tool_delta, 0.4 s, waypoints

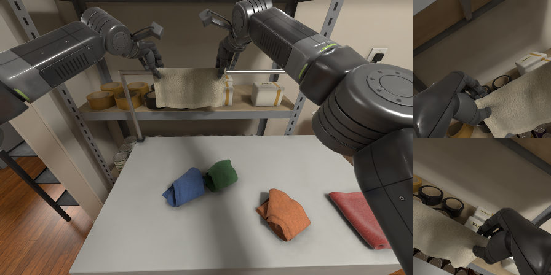R 46 156 605, -20 95 25, -2 -26 97, 17, tips 15 27 125, 21 59 127, 4 59 127, -13 58 123, -28 57 110. L -167 154 596, 18 89 42, 1 43 -90, 18, tips 15 -29 125, 22 -62 127, 3 -61 127, -13 -58 123, -27 -57 110. Base. Head 0 27. Camera 1278, 0 60 80, 100 0 0

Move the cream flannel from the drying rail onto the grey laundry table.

R502499495500500500485t500511497i499490497m500495497r500496499l501499500 L501501496500500500485t500488497i499510497m501506498r501503499l500501500 B500500500 E500500
